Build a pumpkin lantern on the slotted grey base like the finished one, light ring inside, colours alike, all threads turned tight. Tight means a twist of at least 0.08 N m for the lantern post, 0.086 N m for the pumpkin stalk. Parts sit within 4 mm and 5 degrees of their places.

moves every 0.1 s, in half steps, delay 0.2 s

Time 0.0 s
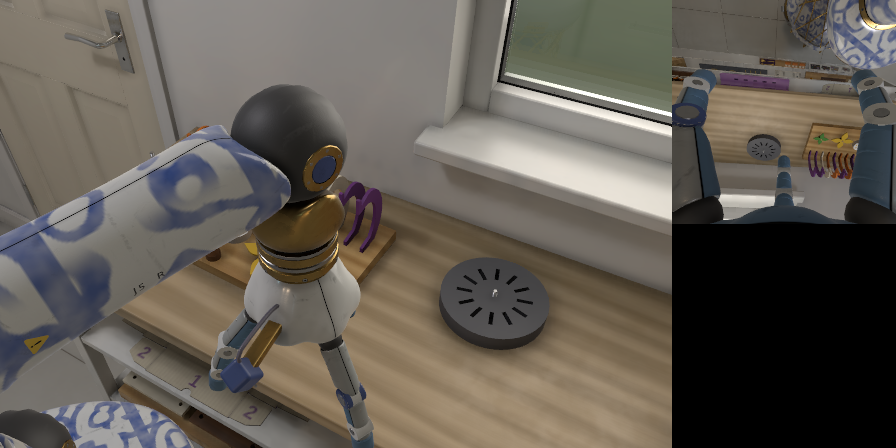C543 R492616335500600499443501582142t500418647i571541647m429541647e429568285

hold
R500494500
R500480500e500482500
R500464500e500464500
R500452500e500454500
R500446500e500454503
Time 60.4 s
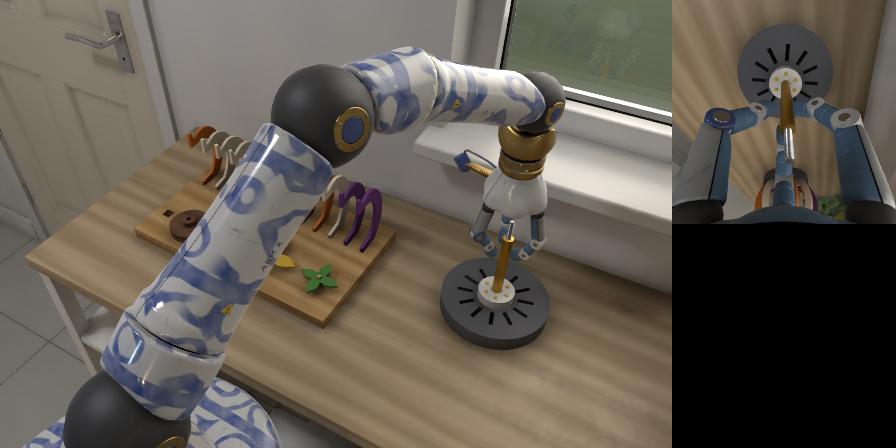C543 R559664422500600500593500538023t500480647i517510646m483510647e496576376

R500500500498390501500
R500500500498390501500
R500500500498390501500
R500500500498390501500
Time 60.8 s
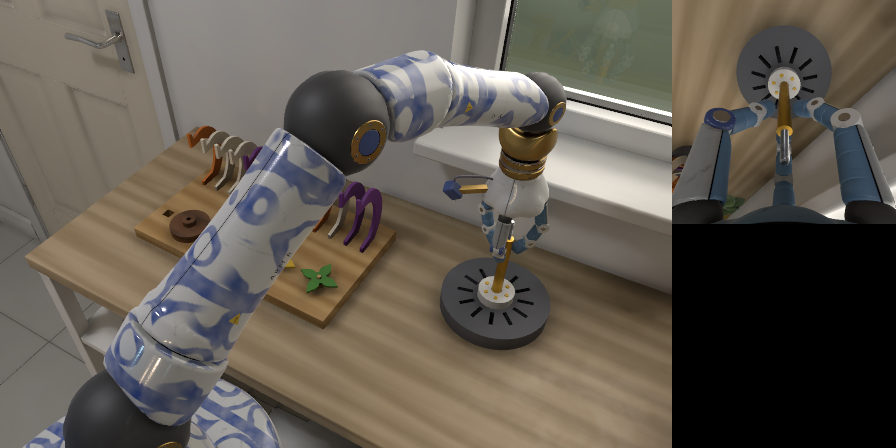C543 R559664422500600500548500588023t500480647i517510646m483510647e499576372

R500498500500390500500
R500498500500396500500
R500500500500430500500
hold
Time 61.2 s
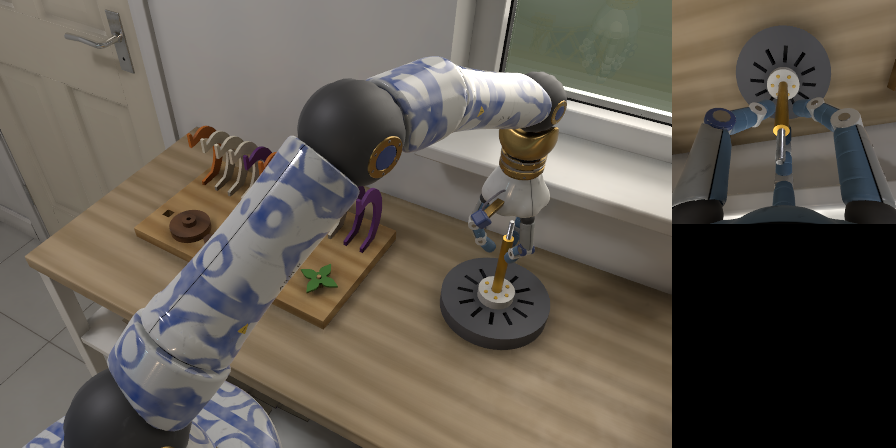C543 R559664422500600500461500592023t500480647i517510646m483510647e503576369

R500500500499496498500
hold
R500498500500500500500
hold
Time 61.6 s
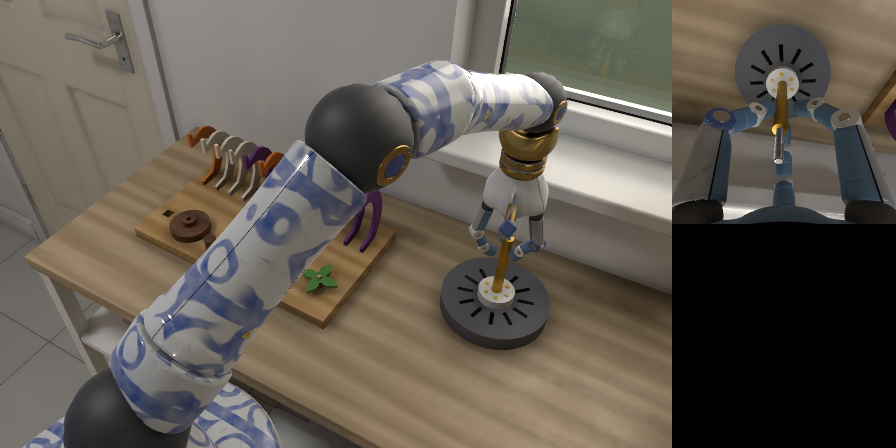C543 R559664422500600500435500576023t500480647i517510646m483510647e504576367

hold
Rt500503500i498499500m502499500
Rt500506500i496498500m505498500
R500500500500502500500i496498500m505497500
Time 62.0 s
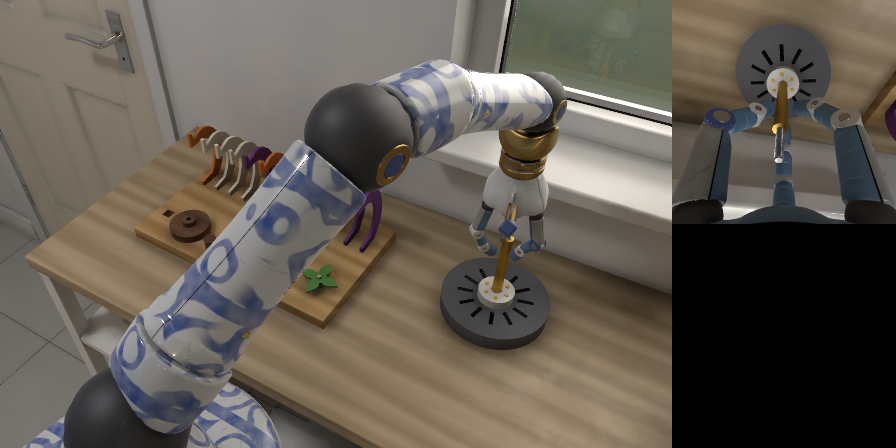C543 R559664422500600500435500576023t500480647i517510646m483510647e504576367

R498500501500506500500i496498500m505497500
R498500501500514500500t500500499i496498500m501499499
R498500501500550500500i496498500m500500499
R499500498500588500500i496497500
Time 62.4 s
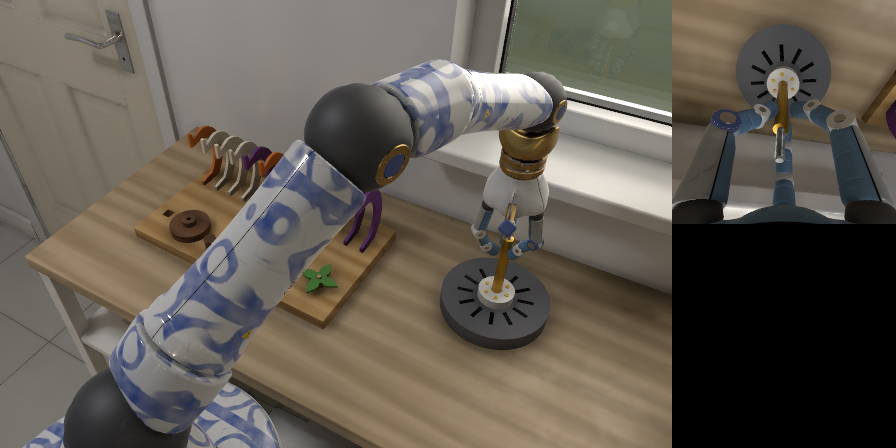C543 R559664422500600500436500577015t500484648i513508647m486508647e504576367

R499500498502610499500i496497500
R502498499502616499500i496497500
R502498499502616501500t500502499i496498498m503496498
R501500498502614501500t500510495i486493491m514490492
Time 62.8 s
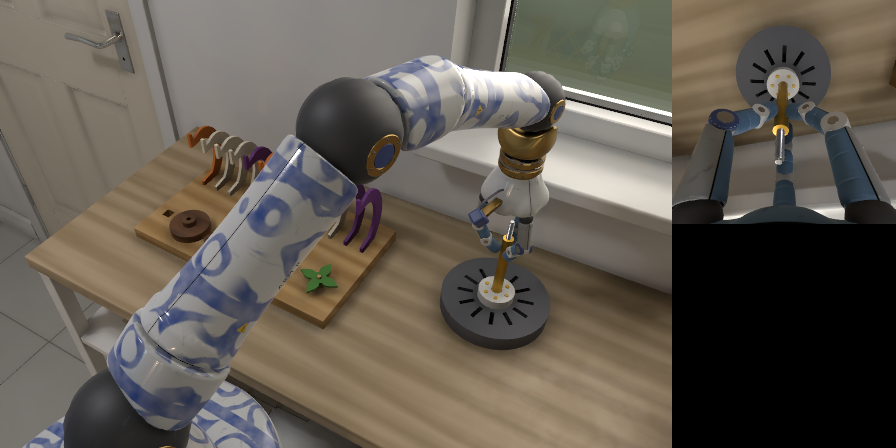C543 R559664422500600500484500599013t500484646i509505647m486510647e502575370

R501500498502616499500t500517491i477489483m523485485
R499498498500618500500t500518490i474487479m526482481
R499498496502616499500m524481482
R499498496502612499500i473490480m521478482
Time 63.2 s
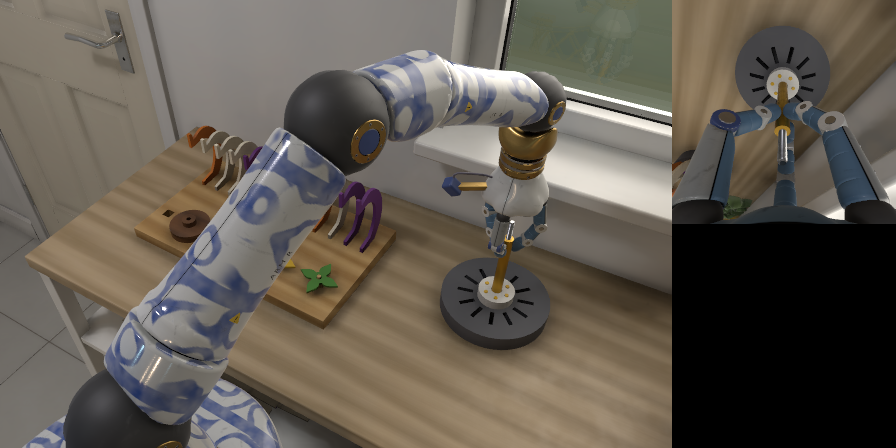C543 R559664422500600500553500585010t500488645i509503646m487511646e499576374

R499496498502592499500i473493481m518476483
R499496498500566500500i472494481m515474484
R499496496500550500500i472496482m514473484
R499496496500546500500
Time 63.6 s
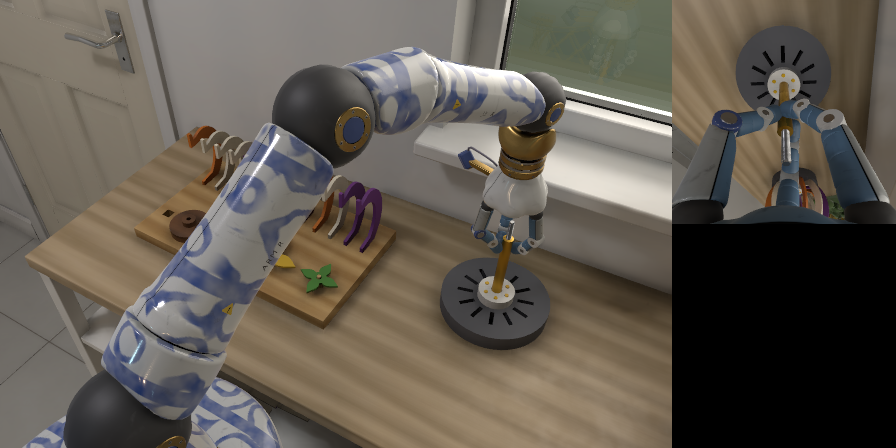C543 R559665423500600500599500514008t500490644i509498645m494515645e496577377

R498496499502546499500i472497481m513472483
R497496497502546499500t501515491i471498481m513471483
R497496497501546502500
R499496498501546502500t501515491i471499482m513470483
